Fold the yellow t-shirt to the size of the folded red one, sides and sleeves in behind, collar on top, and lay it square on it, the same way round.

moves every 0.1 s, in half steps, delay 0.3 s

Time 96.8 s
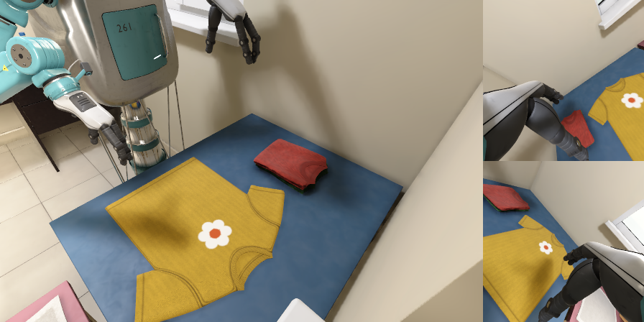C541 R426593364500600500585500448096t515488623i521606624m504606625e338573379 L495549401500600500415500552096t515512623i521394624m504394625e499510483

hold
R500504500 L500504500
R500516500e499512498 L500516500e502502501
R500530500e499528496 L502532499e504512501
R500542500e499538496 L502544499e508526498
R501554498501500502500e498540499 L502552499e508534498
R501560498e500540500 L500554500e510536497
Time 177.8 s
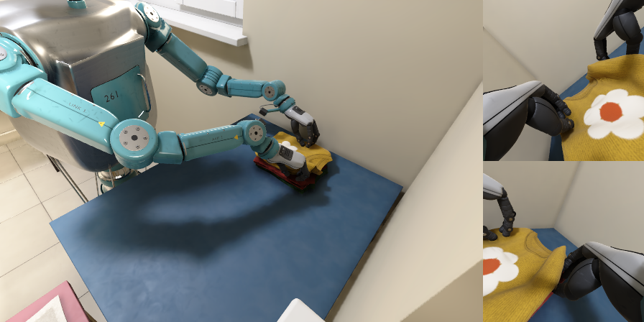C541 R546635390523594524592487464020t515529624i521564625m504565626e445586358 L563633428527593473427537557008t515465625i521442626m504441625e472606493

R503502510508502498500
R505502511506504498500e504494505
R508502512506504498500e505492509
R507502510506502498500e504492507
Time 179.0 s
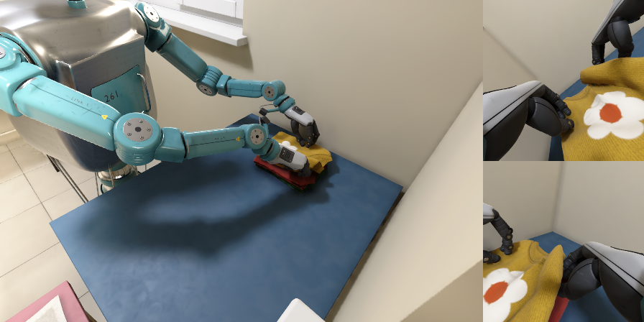C541 R549635396530586541588491454020t515529624i521564625m504565625e447583360 L563633428527593473427537557008t515465624i521442626m504441625e472606493

hold
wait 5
R493500490
R484500480498498501500e493500460
R482500474496498501500
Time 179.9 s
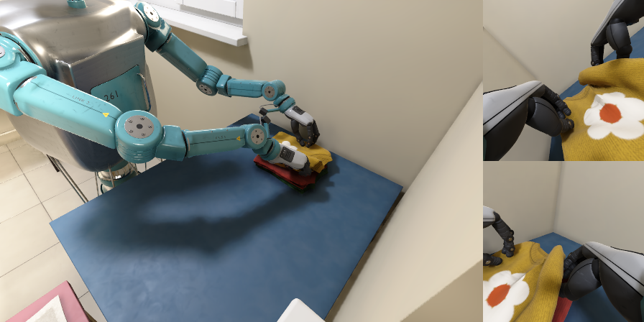C541 R550635397531586542588492453020t515529624i521564625m504565625e447583361 L563633428527593473427537557009t515465624i521442626m504441625e472606493

R482500474496498501500
R483500476496498501500
R482500474496498501500
R482500474496498501500
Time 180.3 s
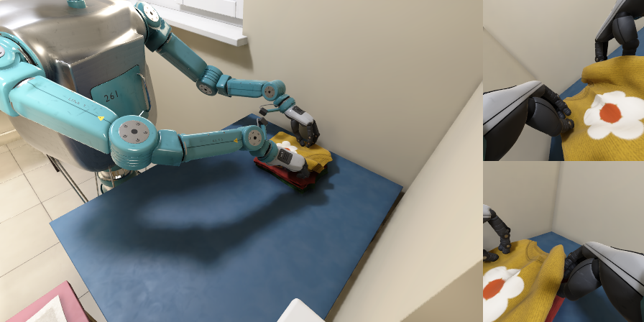C541 R547635394530586541588491454020t515529624i521564625m504565625e446583355 L563633428527593473427538557009t515465624i521442626m504441625e472606493

R481498476496498501500
R479492479492496500500
R478486481487494499500
R478484481483496499500
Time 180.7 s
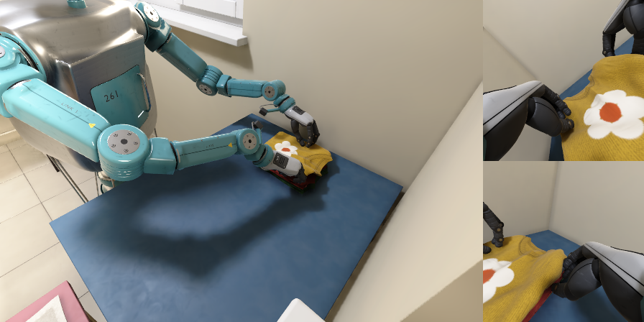C541 R543635388529588539589490455020t515529624i521564625m504565625e443584347 L563633428527593473427537557008t515465624i521442626m504441625e472606493

R479482483484496501500
R479482483484496501500e497480474
R479484483484494501500
R479484483484494501500
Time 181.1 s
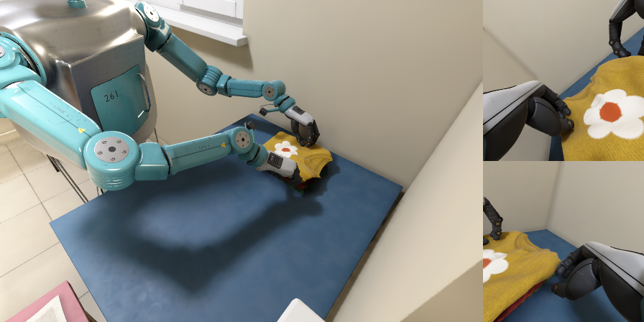C541 R538633384529590532590486459020t515529624i521564625m504565625e440583340 L563633428527593473427538557008t515465624i521442626m504441625e472606493

R479484485485496500500 Lt501500500
R487490489490498501500
hold
hold
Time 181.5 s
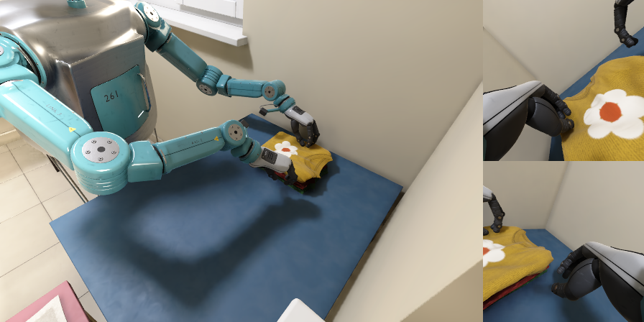C541 R534629380528594521591481464020t515529624i521564625m504565625e439579335 L563633428527593473427537557008t515465624i521442626m504441625e472606493

Lt500501500
hold
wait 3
Lt499501501
hold
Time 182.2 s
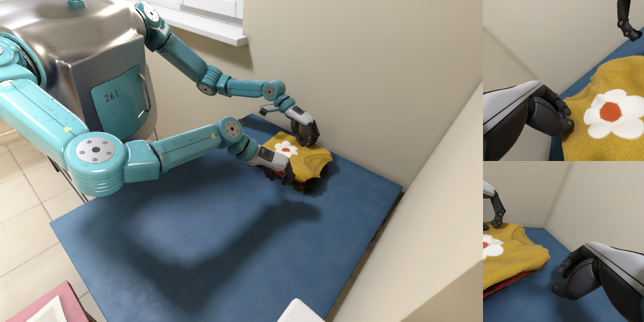C541 R532628378527595517592480466020t515529624i521564625m504565625e439578333 L563633428527593473427537557008t515465624i521442626m504441625e472606493

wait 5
Lt500501500
hold
hold
hold
Lt500501499
hold
hold
R499490502498500501500 L500490500
R496478507496500501500 L498478501t500502501i500501500
R496474507496502501500 L498472501t500497500i500504499m500501500
R496476507496502501500 L499474502t501492498i500506498m500503499
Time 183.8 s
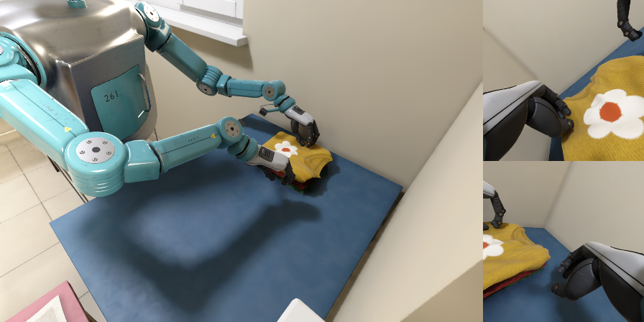C541 R532628378527595517592480466020t515529624i521564625m504565625e439578333 L563633428527593473427537557008t515465624i521442626m504441625e472606493

R496474509496500501500 L501474502t500499500i500498500m500500501
R495474510496500501500 L501472502m500499500
R491470513494500502500 L499466502501498502500
R488466518494498502500 L495462504501498504500
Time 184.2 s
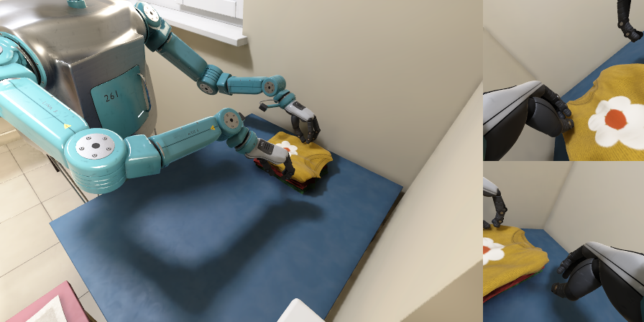C541 R531623379527595514592480466020t515529624i521564625m504565625e440576333 L562628428527593473427538557004t515463623i521446625m504442625e473605493

R487462520494498502500 L495458506501498504500
R485464521495498504500e511472503 L495458506503498503500
R487462520493498504500 L495458506503498503500
R487464518492498502500 L495458506503498503500
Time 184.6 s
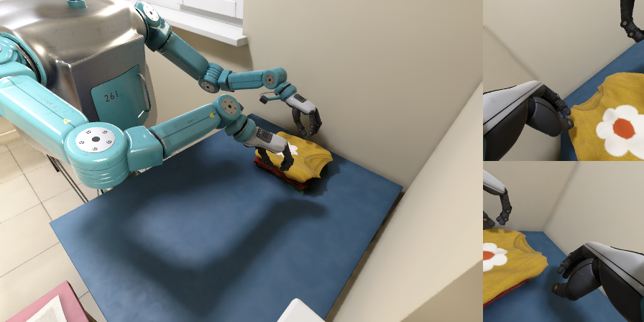C541 R529617382526596511592479467020t515529624i521564625m504565625e441573334 L562621429526593474426536556008t515464624i521442625m504442625e474603494

R487462520494496502500 L497458505501496502500
R487462520494496502500 L495460506501496502500
R485464521494498502500 L495458506503498503500
R487466518494498502500 L497462505503498503500
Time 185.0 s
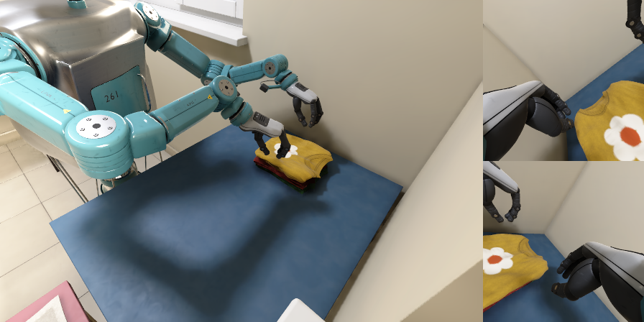C541 R526608387524597506593479470020t515529624i521564625m504565625e444567335 L561611430524594476424533555008t515464624i521441625m504441625e477600495

R493480510 L499476502
R499492502
hold
R500500500
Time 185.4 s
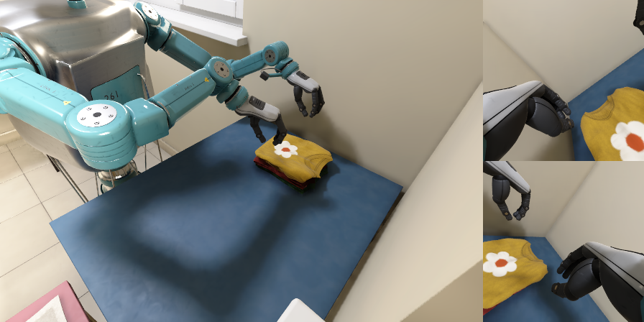C541 R523601390523597503594479472020t515529624i521564625m504565625e445563336 L560603432523595478422531554008t515464624i521441625m504441625e479597495

R499500498t500497500i500503500m500503500 L498500499t500504500i500497500m500497500
R490500488t500491500i500509500m500508500 L489498491t500509500i500491500m500491500
R483500478499500502500t500486500i500514500m500513500 L478496481502502501500t500514500i500486500m500486500
R479498471t500483500i500517500m500516500e486492475 L472496477t500517500i500483500m500484500
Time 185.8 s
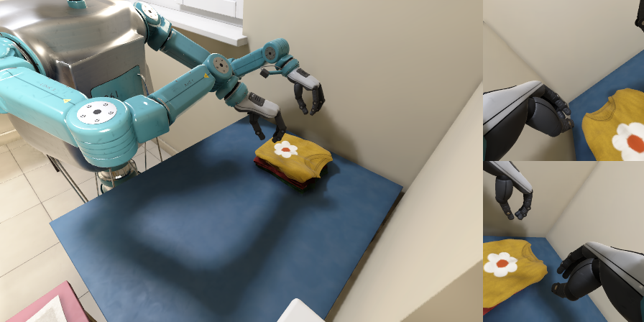C541 R523600391522597503594479473020t515529624i521564625m504565625e445563337 L560602432523595478422531554008t515464624i521441625m504441625e480597495

R479498471t500482500i500517500m500517500e483492470 L472496475t500518500i500483500m500483500
R478498473t501482500i500517500m500517500 L471496477500502500500t500518500i500483500m500482500
R478500473t501483500i500517500m500518500 L471496477t500518500i500483500m500482500
R480498473t500483498i500513500m500517500 L472494477502502499500t500518500i500482500m500482500
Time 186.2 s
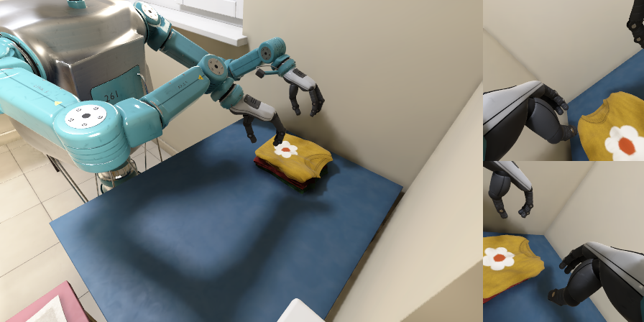C541 R519599386522598502594480473053t515513625i521581625m504581625e443562333 L555601428522595479422530555041t515480624i521425625m504425625e479597494

R479498471t500489498 L472494477502502501500t501516499i500483498m500483500
R479500471499502502500i500505499 L472494477t500512498i500490498
R479500471 L473496479502502499500t500506499
R478498473m500501500 L472496477502502499500
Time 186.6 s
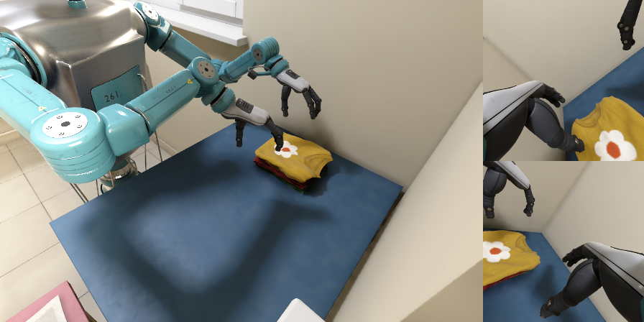C541 R515599380522598502594480473096t515491624i522602625m504603626e439562326 L549600423522595479423530556087t515503624i521401626m504402625e478599492

R478498473 L472496477
R480498473 L472494477501502502500
R479498471e476490476 L472496477502502501500
R479498471501500502500 L472494477502502499500
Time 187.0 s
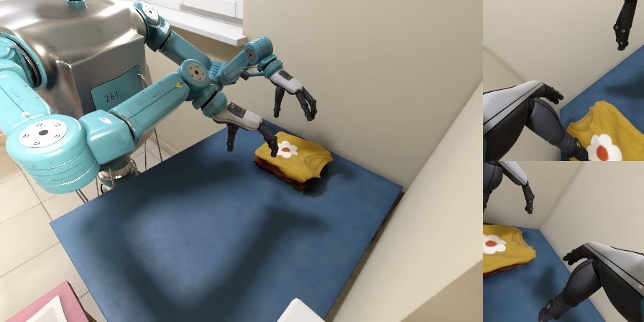C541 R510599374521598501594481472096t515488623i522605624m504606626e434562321 L543599418522596480424529557096t515512623i521395624m504394625e478600490

R477498471 L472494477
R478500473499500502500 L472496477501502502500
R480500473 L472496477502502501500
R480498473 L472494477
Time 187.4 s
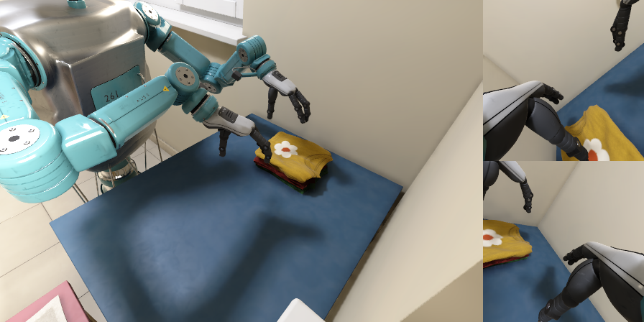C541 R505598367520598502594481472096t515488623i522605624m504606626e427561314 L536598412521596481424529559096t515512623i521395624m504394625e477601486

R479498471 L472494477502502499500
R480498473 L472496477
R480498473 L472496477501502502500
R478498473499500502500 L473496479501502502500
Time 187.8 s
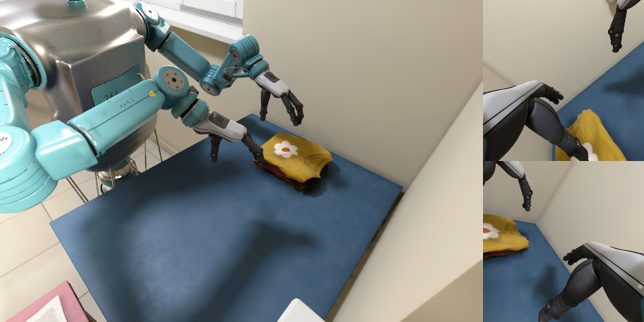C541 R500598361519598501594482472096t515488623i522605624m504606626e422561309 L530597407521596482425528560096t515512623i521395624m504394625e477601483

R477498471 L473494479502502499500
R479498471 L472494477502502499500
R479500471 L472494477
R480500473e468490484 L472496477502502499500e503494489
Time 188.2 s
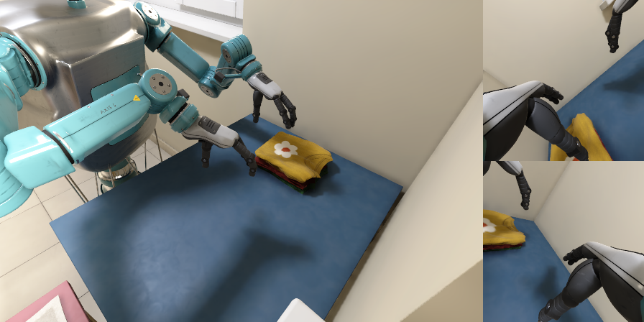C541 R496598356519598500594482472096t515488623i522605624m504606626e417561306 L525596403520596482426527561096t515512623i521395624m504394625e477601480

R480498474 L473496479e510486497
R487498485 L484498488501502502500e509488502
hold
hold
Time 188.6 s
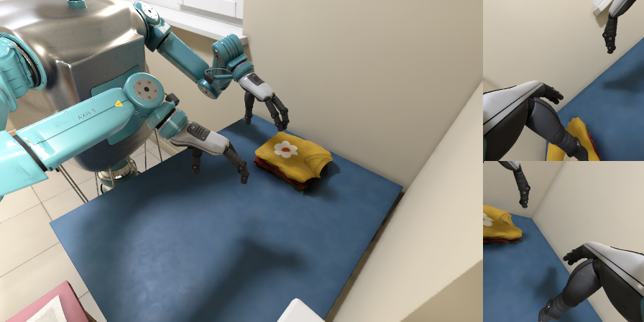C541 R491598349518598500594482472096t515488623i522605624m504606626e410560302 L519595398520596483427526562096t515512623i521395624m504394625e477601476

L500500500
R499500498
hold
hold
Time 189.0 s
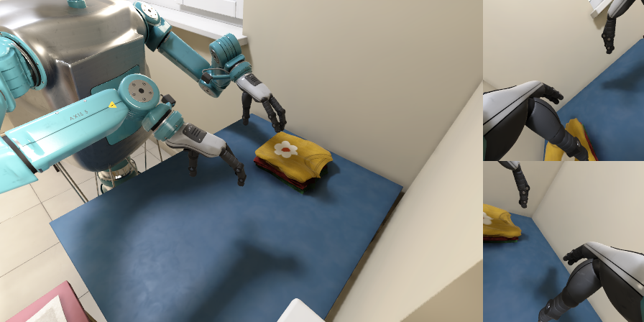C541 R490597348518598500594483472096t515488623i522605624m504606626e407559301 L518595397519597483427526563096t515512623i521395624m504394625e478599476

hold
hold
hold
hold
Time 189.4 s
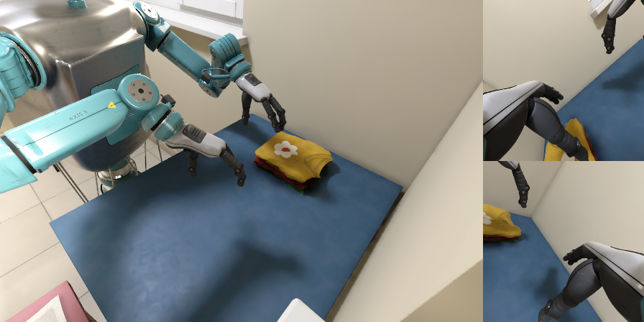C541 R490597348518598500594483472096t515488623i522605624m504606626e407559301 L518595397519597483427526563096t515512623i521395624m504394625e478599476

hold
hold
hold
hold
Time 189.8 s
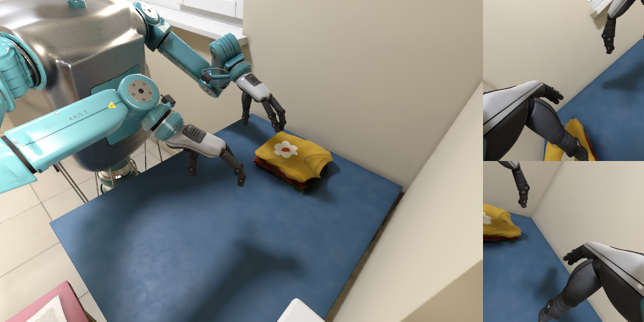C541 R490597348518598500594483472096t515488623i522605624m504606626e407559301 L518595397519597483427526563096t515512623i521395624m504394625e478599476

hold
hold
hold
hold
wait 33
done
